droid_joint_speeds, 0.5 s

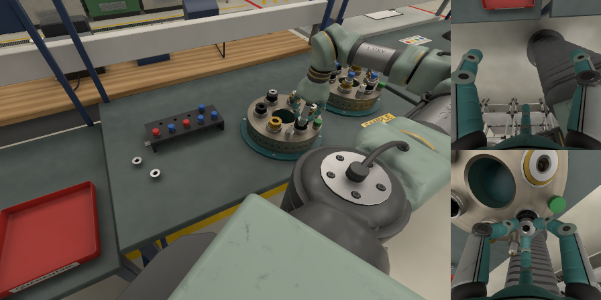R joints 88 113 -93 102 -122 102 -27, 194 -650 120, 1 -1 -100, -96 28 -1, 25, tips 0 -21 145, 19 11 145, -16 10 145. L joints 117 34 -79 117 -103 128 -47, 355 128 364, 0 0 -100, 0 -100 0, 142, tips 0 82 147, 71 -41 147, -71 -41 147. Torso joints 418. Base. Head -53 49. Camera 70 -62 584, 40 -53 -75, -80 -60 0

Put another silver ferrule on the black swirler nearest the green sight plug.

[-0.08, 0.01, 0.19, 0.03, -0.02, 0.15, -0.05, 0.69, 0.000, -0.040, 0.009, 0.039, 0.023, 0.011, -0.044, 0.025, 0.012, 0.00, 0.01, 0.00, 0.01, 0.00, 0.00, 0.00, 0.00, 0.000, 0.000, 0.000, 0.000, 0.000, 0.000, 0.000, 0.000, 0.000, 0.000, 0.000, 0.000, 0.000, 0.00, 0.00]
